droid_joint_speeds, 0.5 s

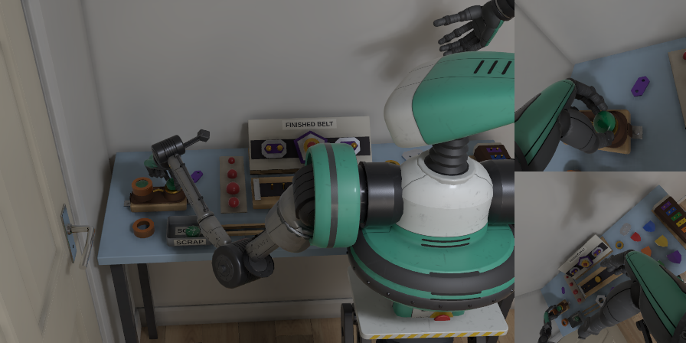R joints 83 37 -26 107 87 -109 134, 440 -94 510, 10 91 -41, 57 -39 -73, 96, tips 15 -12 123, 21 106 124, 4 106 125, -13 107 122, -28 104 102. L joints 12 28 33 93 28 -78 3, 466 546 75, 8 -14 -99, -87 -49 0, 33, tips 15 -21 125, 24 -68 125, 7 -69 125, -10 -41 61, -21 -40 55. Torso joints 321. Base. Camera -868 374 1171, 78 -3 -63, -4 -100 0

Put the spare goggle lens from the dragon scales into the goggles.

[0.00, 0.00, 0.00, 0.00, 0.00, 0.00, 0.00, 0.00, 0.000, 0.000, 0.000, 0.000, 0.000, 0.000, 0.000, 0.000, 0.000, 0.000, 0.000, 0.000, 0.000, 0.000, 0.000, -0.02, 0.02, -0.05, 0.03, -0.09, 0.02, 0.01, 0.68, 0.000, 0.006, 0.001, 0.000, 0.000, 0.000, 0.001, -0.002, 0.000, 0.000, 0.001, 0.003, 0.000, 0.000, 0.003, 0.000, 0.000, 0.000, 0.000]
